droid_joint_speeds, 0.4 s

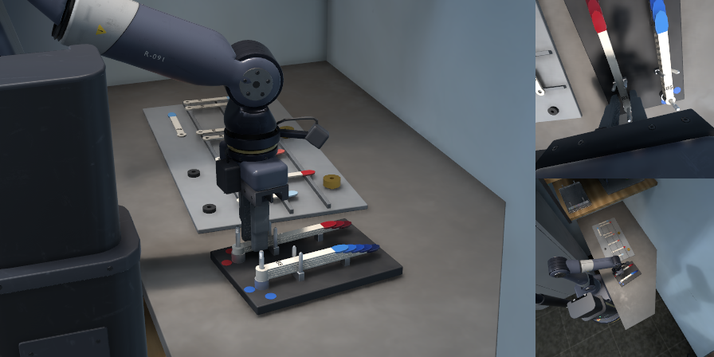R joints 97 0 113 0 66 -15, 27 -267 826, 0 0 -100, -99 -14 0, 20. Torso joints 293. Base. Camera -954 25 1402, 86 -27 -43, -31 -95 -1

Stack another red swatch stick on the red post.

[0.00, -0.04, -0.06, 0.00, 0.10, 0.00, 0.81, 0.000, 0.000, 0.000, 0.000]
